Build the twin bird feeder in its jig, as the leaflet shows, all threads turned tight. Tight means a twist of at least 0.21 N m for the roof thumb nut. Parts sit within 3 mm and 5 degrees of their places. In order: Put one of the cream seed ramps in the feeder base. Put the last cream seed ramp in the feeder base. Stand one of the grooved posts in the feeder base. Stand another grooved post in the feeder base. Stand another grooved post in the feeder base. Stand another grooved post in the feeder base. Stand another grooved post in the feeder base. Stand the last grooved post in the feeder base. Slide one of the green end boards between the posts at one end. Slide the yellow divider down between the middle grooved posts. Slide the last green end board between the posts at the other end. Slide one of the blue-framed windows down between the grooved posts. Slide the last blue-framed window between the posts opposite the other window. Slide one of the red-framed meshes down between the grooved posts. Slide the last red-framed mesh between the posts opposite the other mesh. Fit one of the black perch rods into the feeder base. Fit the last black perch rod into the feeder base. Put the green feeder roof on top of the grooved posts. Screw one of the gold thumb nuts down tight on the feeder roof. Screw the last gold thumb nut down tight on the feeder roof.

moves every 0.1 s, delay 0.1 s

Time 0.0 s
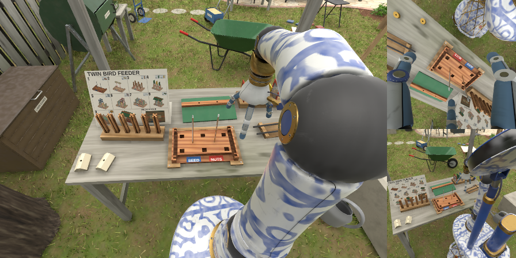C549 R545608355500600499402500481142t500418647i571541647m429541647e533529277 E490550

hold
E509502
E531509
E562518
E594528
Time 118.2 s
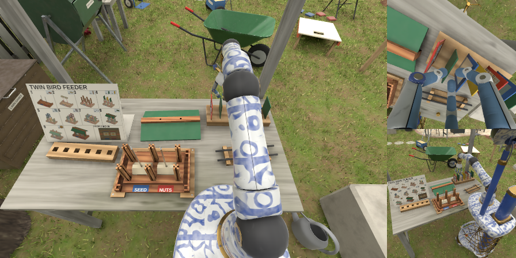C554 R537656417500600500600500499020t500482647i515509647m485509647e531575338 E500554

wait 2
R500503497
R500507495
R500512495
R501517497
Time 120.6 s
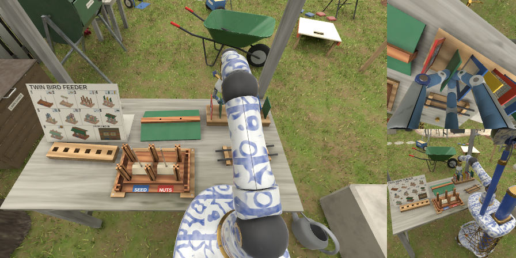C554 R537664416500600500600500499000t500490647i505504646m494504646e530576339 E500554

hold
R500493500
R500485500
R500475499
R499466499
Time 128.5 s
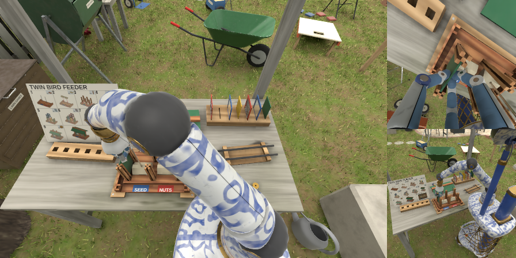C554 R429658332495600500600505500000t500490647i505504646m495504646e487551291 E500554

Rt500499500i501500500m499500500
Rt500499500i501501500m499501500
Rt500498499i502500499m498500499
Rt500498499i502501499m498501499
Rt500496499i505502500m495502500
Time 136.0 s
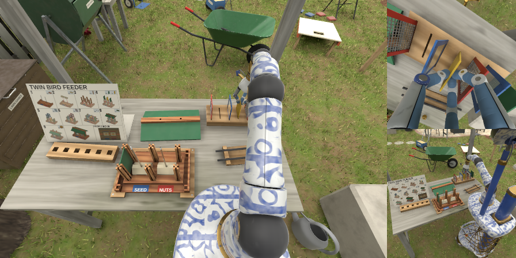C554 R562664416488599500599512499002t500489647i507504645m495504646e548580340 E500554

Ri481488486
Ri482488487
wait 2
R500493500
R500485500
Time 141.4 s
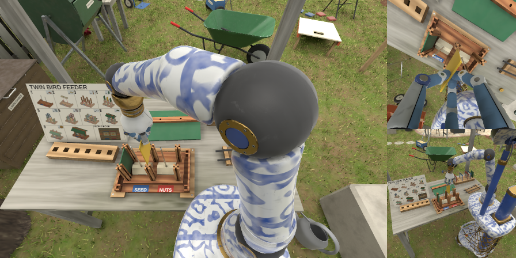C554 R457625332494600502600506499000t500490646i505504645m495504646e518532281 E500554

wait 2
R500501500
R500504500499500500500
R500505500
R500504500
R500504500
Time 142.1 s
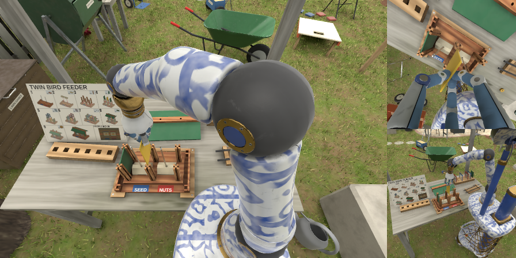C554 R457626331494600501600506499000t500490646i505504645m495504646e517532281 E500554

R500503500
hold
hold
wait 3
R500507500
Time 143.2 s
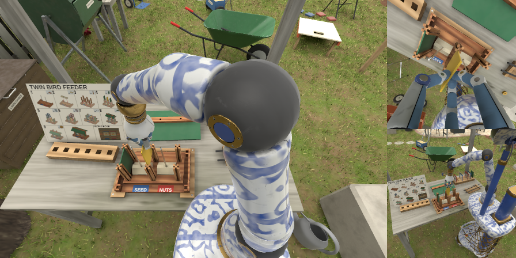C554 R457635332494600501600506499000t500490646i505504645m495504646e514534284 E500554

R501542500
R501534500
R501525500501500500500
R500517500
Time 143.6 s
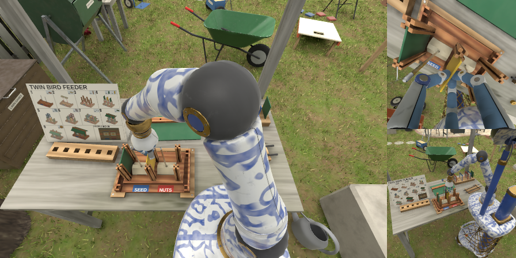C554 R457652332494600500600506499000t500490646i505504645m495504646e508538290 E500554

R500511499
R500506500
hold
hold
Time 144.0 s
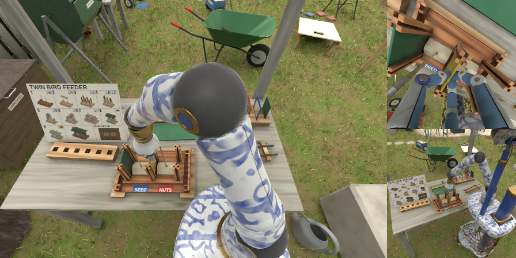C554 R457658332494600501600506499000t500490646i505504645m495504646e505540292 E500554

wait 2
Rt500509496i490494494m510493494
Rt500499500i499500500m501500500
Ri501500500m499500500
Rt500499500i501501500m499501500
Rt500499499i502501499m499501499
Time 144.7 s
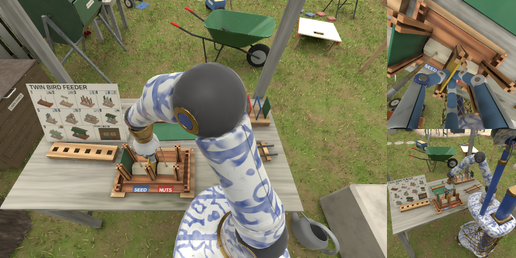C554 R457658332494600501600506499004t500488647i507505646m493505647e505540292 E500554

Rt500498499m498501499
Rt500497499i502501499m498501499
Ri502501500
Rt500499500i503501501m496502500
Rt500500501
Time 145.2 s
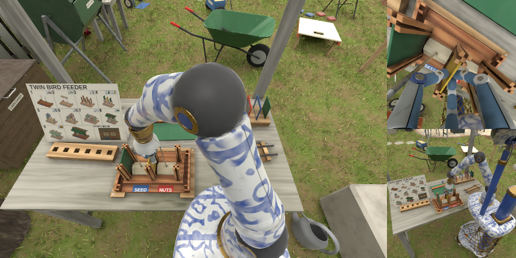C554 R457658332495600501600506499009t500485646i509507645m491507646e505540292 E500554

Rm497501501
hold
Ri502500501
Rm499500500
hold
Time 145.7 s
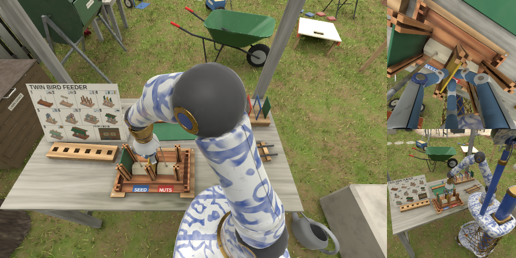C554 R457658332494600501600506499013t500485647i511507646m488508646e505540292 E500554

R500496500t500497500i504502500m497501500
R500490500i503502500
R501478500
R502464501t500498500
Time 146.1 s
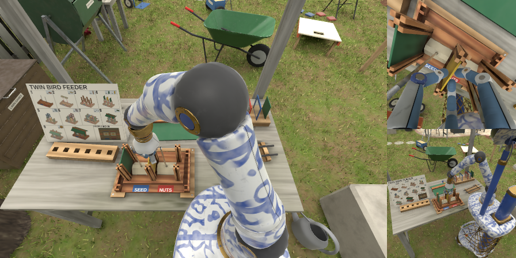C554 R457656332494600501600506499017t500484647i514508646m486509646e506539291 E500554

R509454505t500498500
R521450512t500499500
R534459520501500499500
R547477527t500501500
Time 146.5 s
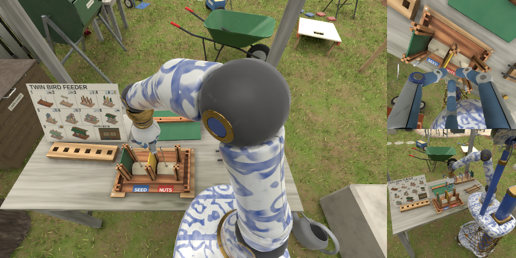C554 R461637334494600502600506499020t500481647i515509646m485509646e516533284 E500554

R554494532501500499500
R556505533502500499500
R556510533502500498500
R555511533502500498500
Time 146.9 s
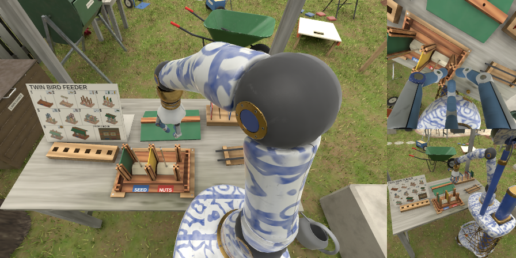C554 R484633348495600504600505500020t500482647i515509646m485509646e524531284 E500554

R555511532502500498500
R556511532502500499500
R556511532503500499500
R555511533
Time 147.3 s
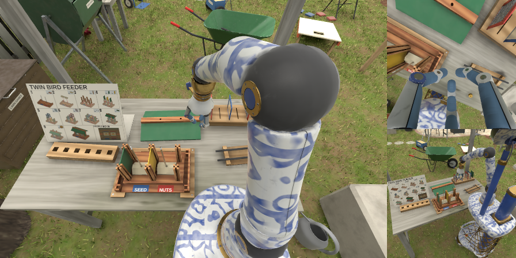C554 R508638362496600506600504500020t500482647i515509646m485509646e527533291 E500554

R555511532502501498500
R556511532503501498500
R555510532503500499500
R555510532503500499500
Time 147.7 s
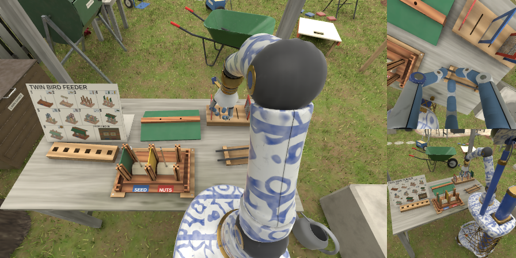C554 R533643377497600509600503499020t500482647i515509646m485509646e532537302 E500554

R555511533
R555511533502500499500
R555511533503500499500
R554511532503500499500
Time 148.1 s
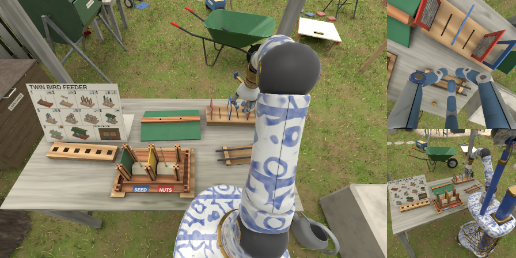C554 R558647391498599511600502499020t500482646i515509646m485509646e541546315 E500554

R554511533503500499500
R554511533503500498500
R551510531
R544509527503500499500
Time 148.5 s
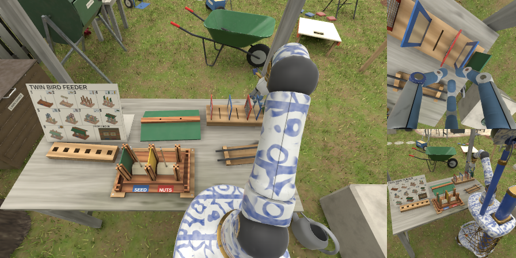C554 R583652406499599514600501499020t500482646i515509646m485509646e553560327 E500554

R533507522
R521504515
R511502508
hold
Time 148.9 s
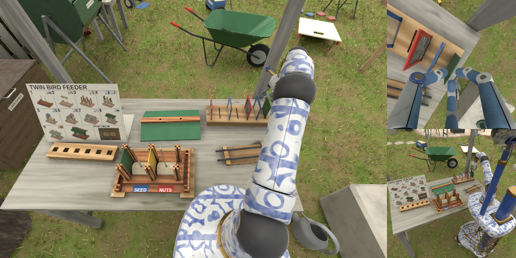C554 R598656415500599516600500500020t500482646i515509646m485509646e563575334 E500554

hold
hold
hold
hold
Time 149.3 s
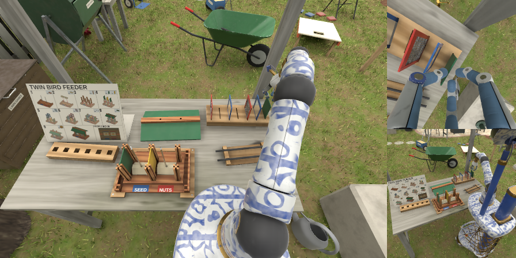C554 R599656416500599517600500499020t500482646i515509646m485509646e564576334 E500554

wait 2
R500503498
R500507496501501500500
R500512497
R499516498
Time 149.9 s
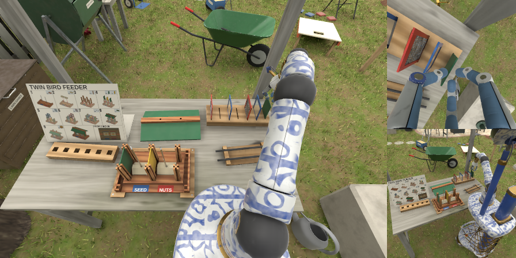C554 R599657415500598517600500499020t500482646i515509646m485509646e564575334 E500554

R499515499
R500510500
hold
hold
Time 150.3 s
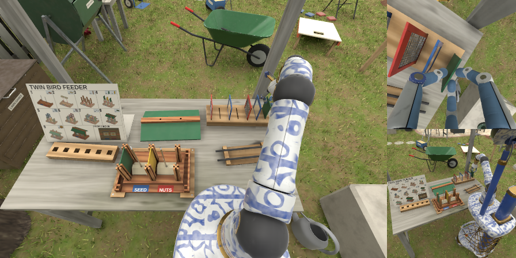C554 R599663415500598518600500499020t500482646i515509646m485509646e564577335 E500554

hold
hold
R500500500t500505500i497498500m504497500
hold
Rt500505500i496498500
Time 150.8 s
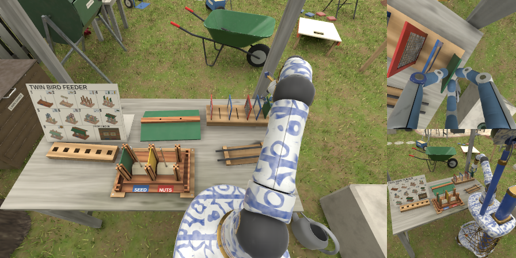C554 R599664415500598518600500499016t500485647i514508646m486508647e564577335 E500554

Rt500505500i496498500m504497500
Rt500505500i496498500m504498500
Rt500501500i496497500m505497500
Rt500499499i500499500m505497499
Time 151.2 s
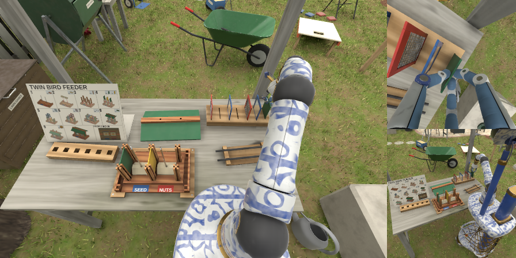C554 R599664415500598518600500499008t500489647i510507647m490507647e564577335 E500554

Rt500499499i501500500m506496499
Rt500505498i496497498m504497497
Rt500512495i487493493m511493492
Rt500518491i480488487m517489486
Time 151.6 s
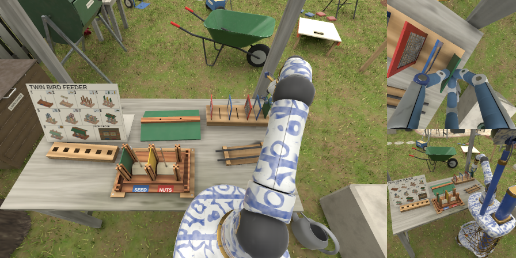C554 R599664415500598518600500499004t500488647i509505646m494505647e564577335 E500554

Rt500519490i481488486m519487485
Ri481488486
Rt500517490i482488486
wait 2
R500493500
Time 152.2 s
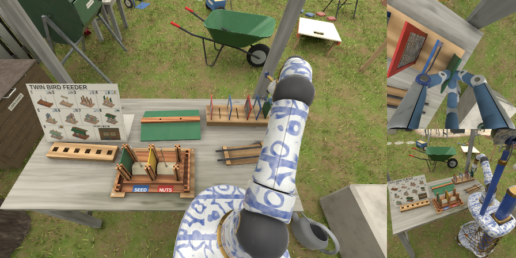C554 R599664415500598518600500499000t500490646i506505645m495505645e564577335 E500554

R500484500
R500474500
R499466499499499500500
R496455497499497499500m518488486
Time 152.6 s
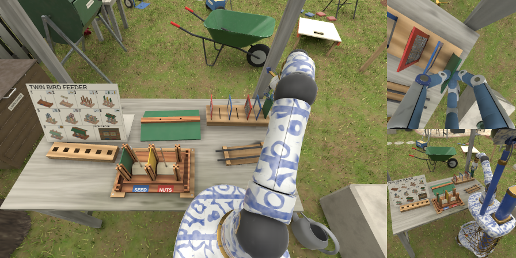C554 R599655415500598518600500499000t500490646i506505645m495505645e563574334 E500554

R492446494499494499500
R485442489499489498500t500517490
R477445484498483497500m518487486
R467452477496475497500
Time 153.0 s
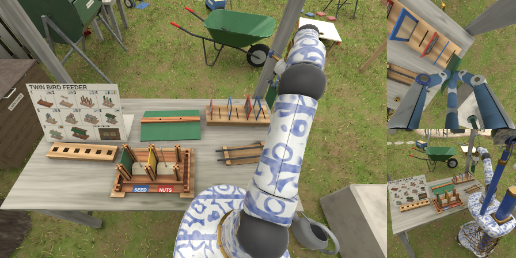C554 R594632411501599517599497512000t500491646i506505645m495505645e560564328 E500554

R459461471495469496500
R454472467495465496500
R449482465494461496500
R447490464494459496500
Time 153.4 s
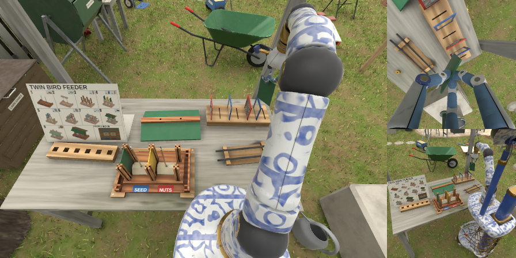C554 R576616398500599511582493557000t500490646i506505645m495505645e551548316 E500554

R447495463494459497500
R447498462494459498500
R446499462494458499500
R446499462494458500500
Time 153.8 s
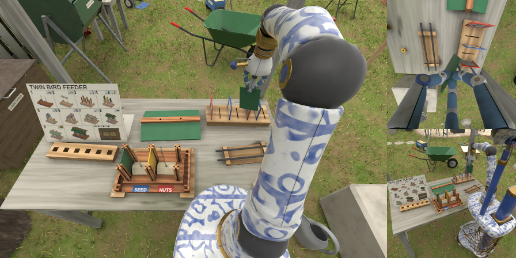C554 R552614381501600504532496595000t500490646i506505645m495505645e543537301 E500554

R446499462494458500500
R446499463494458501500
R446499463494459502500
R446499463494459502500
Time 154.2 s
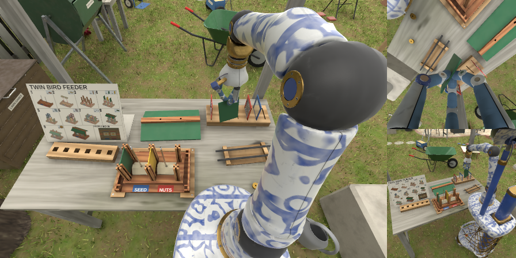C554 R529613365500600497469503595000t500491646i506505645m495505645e538532289 E500554

R446499462494459503500
R446499462494458504500
R446499462494458505500
R448499464494460505500
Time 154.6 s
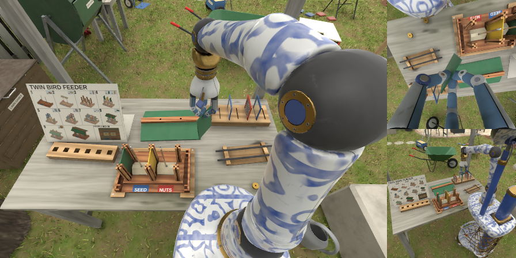C554 R506612348501599490419507558000t500491646i506505645m495505645e534530282 E500554

R451500466495463506500
R459506471495469506500
R469513478496476505500
R481519488498486503500
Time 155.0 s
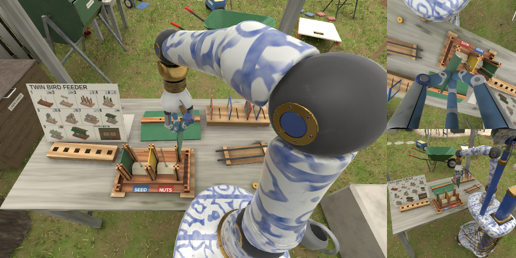C554 R486614334501599483400502510000t500491646i506505645m495505645e531529280 E500554

R492521495499495501500
R499518498499499501500
R500513500
R500507500
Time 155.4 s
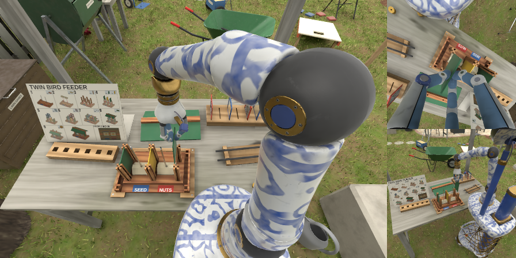C554 R483622331500598481400501501000t500491646i506505645m495505645e530530284 E500554

hold
hold
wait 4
R500500500500500499500
R499501501500499497500
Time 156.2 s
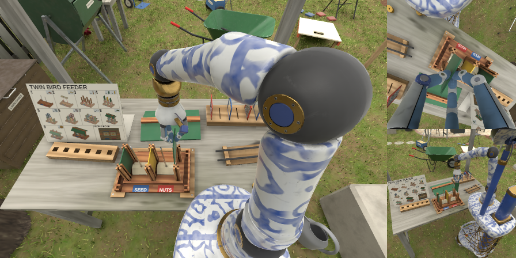C554 R483623331500598482400500501000t500491646i506505645m495505645e530531284 E500554

R499502501499499497500
R499502501499500497500
hold
hold
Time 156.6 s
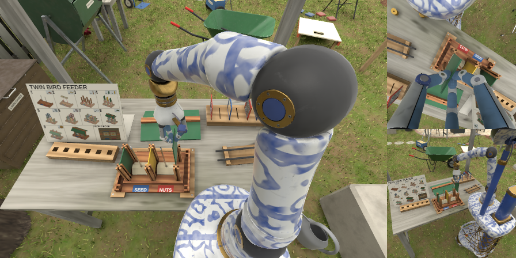C554 R482624332505598481400505500000t500491646i506505645m495505645e529531287 E500554

hold
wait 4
R500502500
R500504500
R500504500
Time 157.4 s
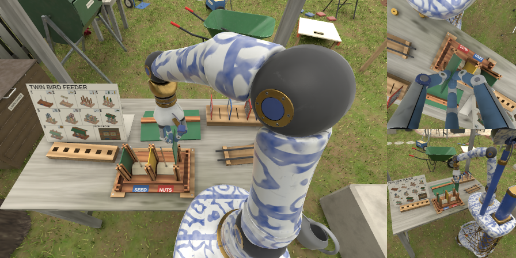C554 R482625332505598481400505500000t500491646i506505645m495505645e528531287 E500554

R500504500
R501504500
R501503500
hold
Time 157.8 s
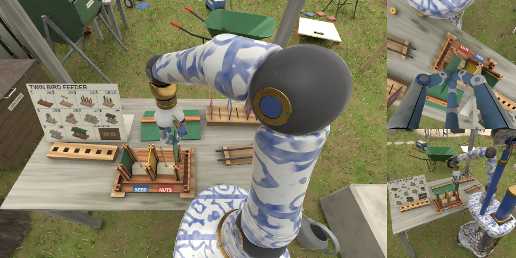C554 R483627332505598481400505500000t500491646i506505645m495505645e528532288 E500554

hold
hold
R500500500
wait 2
R500507500
R500516500
R500528500
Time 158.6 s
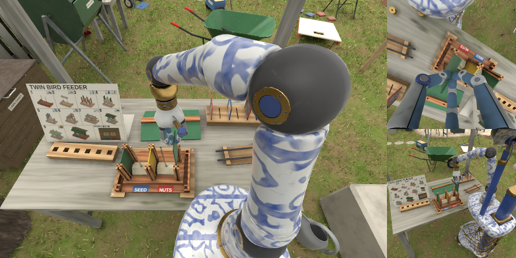C554 R483628332505598481400505500000t500491646i506505645m495505645e528532289 E500554

R500538500
R500542500
R500542500500500500500
R500534499
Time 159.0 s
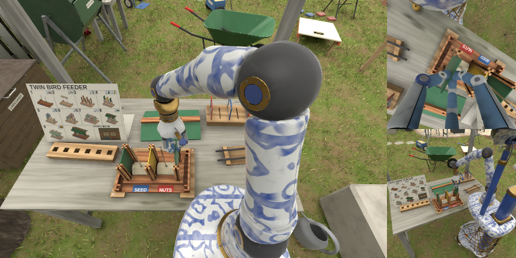C554 R483644332505598480400505500000t500491646i506505645m495505645e526535296 E500554

R500525500
R500517500
R500511500
R500505500
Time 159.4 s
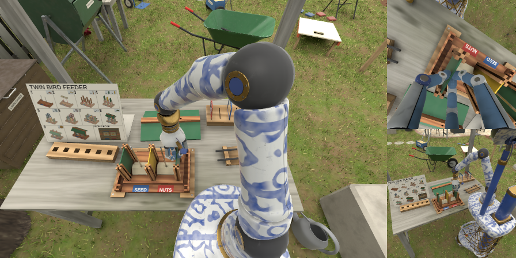C554 R482656332505598480400505500000t500491646i506505645m495505645e523540304 E500554

hold
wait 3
Rt500509496i491494494m510493494
Rt500500499i499500500m501500500
Rt500499500i501500500m499500500
